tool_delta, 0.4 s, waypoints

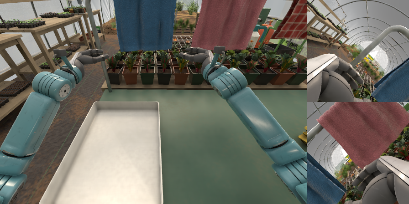R 128 182 518, -77 0 64, 64 0 77, 32, tips 15 23 124, 21 70 125, 4 70 125. L -201 189 516, 76 0 65, 65 0 -76, 32, tips 15 -23 125, 21 -70 125, 4 -71 125. Base. Head 0 40. Camera 449, 0 64 77, 100 0 0

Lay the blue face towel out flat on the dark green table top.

R504533595500500500499t500500500i500500500m500500500 L498469601500501500499t500500500m500500500 B500500500
